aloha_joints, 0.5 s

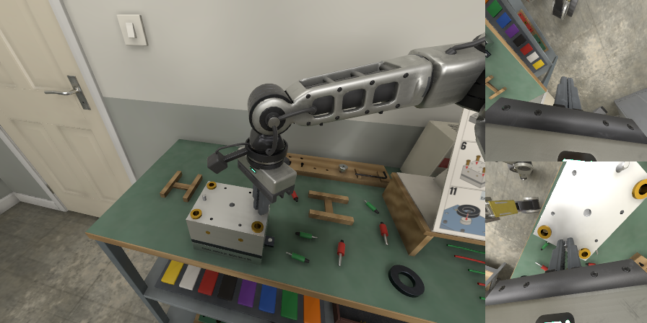R joints 114 46 -112 121 -79 78 -30, 366 -164 125, 0 0 -100, 98 18 0, 7. L joints 132 66 -112 123 113 -95 67, 334 260 224, 0 0 -100, -19 98 0, 0. Torso joints 395. Base. Head -21 36. Camera 122 -31 443, 75 -28 -59, -35 -94 0
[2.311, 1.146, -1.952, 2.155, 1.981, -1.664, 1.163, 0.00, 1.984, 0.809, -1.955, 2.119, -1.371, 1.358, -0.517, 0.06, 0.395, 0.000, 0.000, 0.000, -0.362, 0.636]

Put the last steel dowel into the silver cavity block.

[2.311, 1.146, -1.952, 2.155, 1.981, -1.665, 1.163, 0.05, 1.980, 0.809, -1.958, 2.121, -1.378, 1.354, -0.515, 0.21, 0.395, 0.000, 0.000, 0.000, -0.362, 0.636]
